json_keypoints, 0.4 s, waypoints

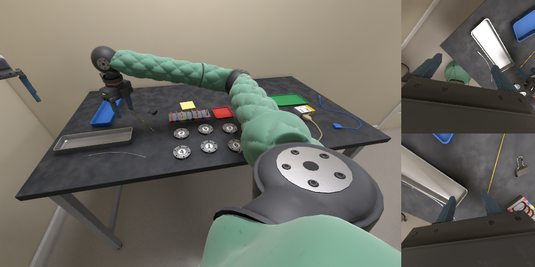R 744 -292 110, 0 0 -100, 23 -97 0, 56. L 789 -10 249, 0 0 -100, 0 -100 0, 110. Camera 119 -67 491, 49 -57 -66, -76 -66 1
{"right": {"points": [743.5, -292.0, 229.7, 735.4, -255.0, 109.7, 752.5, -329.0, 109.7]}, "left": {"points": [788.9, -10.0, 368.8, 788.7, -74.8, 248.7, 788.6, 55.2, 249.0]}}

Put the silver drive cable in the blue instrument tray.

{"right": {"points": [673.2, -169.6, 231.0, 648.5, -141.0, 110.9, 698.0, -198.7, 111.1]}, "left": {"points": [788.5, -9.8, 369.0, 788.4, -74.6, 248.9, 788.4, 55.4, 249.1]}}
